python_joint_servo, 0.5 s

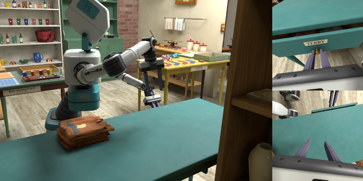R joints 128 61 -103 111 -73 96 -43, 426 -285 957, 17 1 -98, 98 5 17, 60. L joints 59 32 -80 84 -94 34 -27, 557 -15 675, 30 -71 -64, -92 -39 1, 21. Torso joints 214. Base. Camera 72 -1564 1350, 18 94 -29, 98 -19 2
right.servo_j([2.238, 1.061, -1.798, 1.942, -1.269, 1.671, -0.754])
right.gripper.move(0.060)
left.servo_j([1.027, 0.556, -1.395, 1.469, -1.647, 0.586, -0.475])
left.gripper.move(0.021)
torso.move(0.214)
base.move(0.000, 0.000, 0.000)

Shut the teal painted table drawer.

right.servo_j([2.238, 1.061, -1.798, 1.941, -1.269, 1.670, -0.755])
left.servo_j([1.044, 0.463, -1.401, 1.387, -1.672, 0.586, -0.456])
left.gripper.move(0.000)
